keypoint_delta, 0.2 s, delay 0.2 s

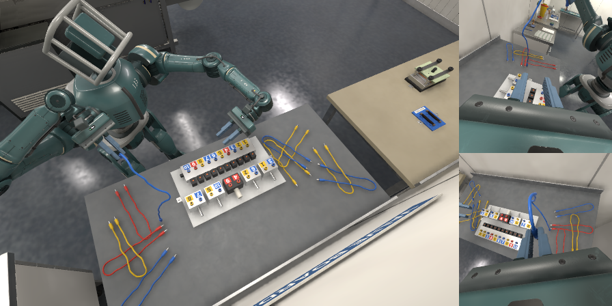R -339 647 365, 56 73 -39, -57 0 -82, 11. L -15 757 499, -75 38 -55, -59 -1 81, 32. Base. Camera 1955, 1 87 50, 100 -1 0

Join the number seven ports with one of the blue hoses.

R483406502529452474543452491 L493505493503481479510480484 B500500500
